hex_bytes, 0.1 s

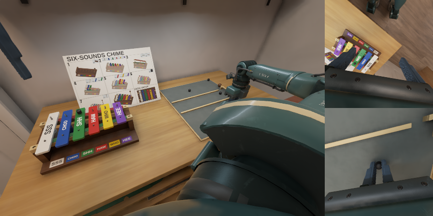R 369 416 543, 1 100 0, 91 -1 42, 15. L -240 69 130, 0 100 0, -67 0 -75, 110. Base. Head -48 38. Camera 438, 0 62 78, 100 0 0

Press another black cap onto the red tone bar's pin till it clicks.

80F7D0786800800800ED3800800800800800800000800800800800800
